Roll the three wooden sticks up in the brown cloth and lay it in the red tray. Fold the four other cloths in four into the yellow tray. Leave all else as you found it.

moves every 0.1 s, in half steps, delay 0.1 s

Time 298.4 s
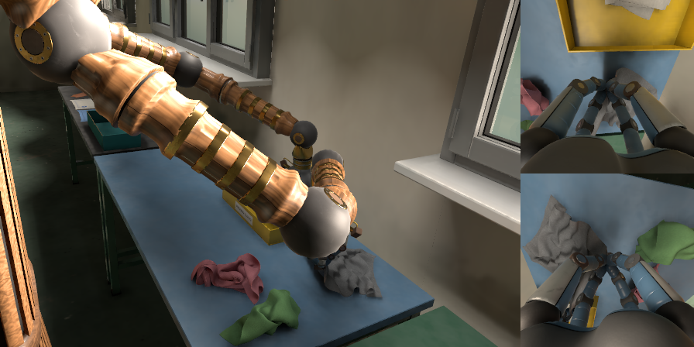C524 R553671499508600504401507511002t500489679i510500678m499510677r487501679e525583395 L544671557507600504528494596005t500511681i515499680m500486681r489501680e446564587

R498498500
hold
hold
hold
hold
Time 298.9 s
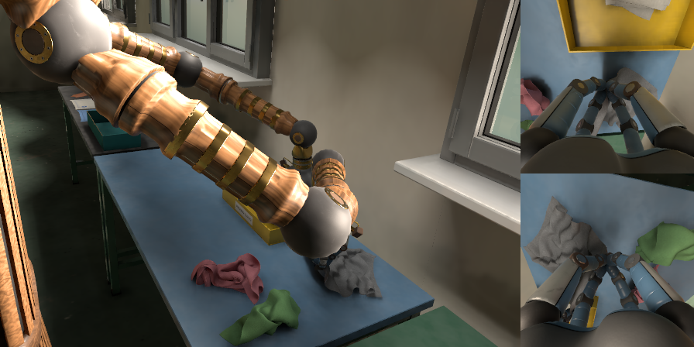C524 R554671499508600504401507511002t500489679i510500678m499510677r487501679e525583395 L544671557508600504528494596005t500511681i515499680m500486681r489501680e446564588

L500500500
hold
hold
L496498501
hold
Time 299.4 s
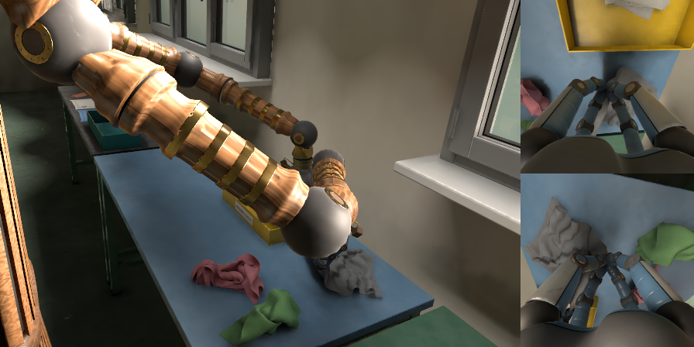C524 R554671499508600504401507511002t500489679i510500678m499510677r487501679e525583395 L545671557507600504528494596005t500511681i515499680m500486681r489501680e446565587

hold
hold
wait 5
R498482500 L498482500500500498500
R498464500500500498500 L500462498503500497500
R498446500503500495500 L500446500503500497500e504470511
